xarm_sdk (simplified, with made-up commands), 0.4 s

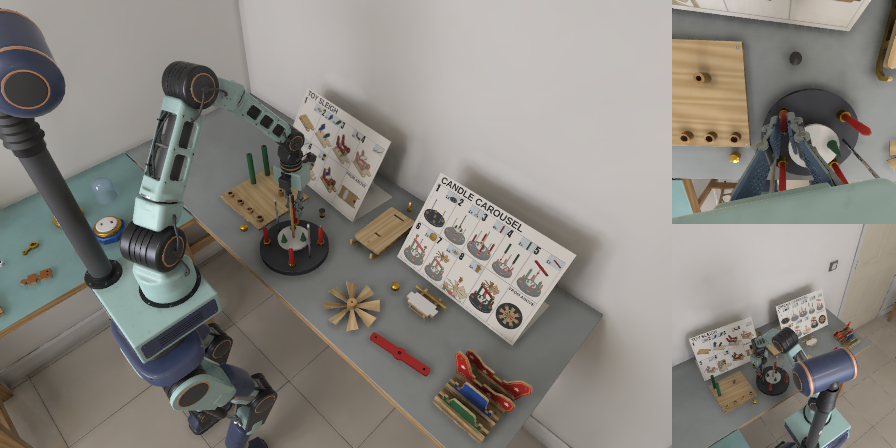R 488 79 86, 0 -1 -100, 32 -95 1, 13. Base. Camera -142 -784 1148, 47 50 -73, 73 -68 0
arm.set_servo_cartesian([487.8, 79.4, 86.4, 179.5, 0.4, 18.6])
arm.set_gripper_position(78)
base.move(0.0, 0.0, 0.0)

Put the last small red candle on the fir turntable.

arm.set_servo_cartesian([487.8, 79.3, 86.6, 179.5, 0.4, 18.5])
arm.set_gripper_position(171)
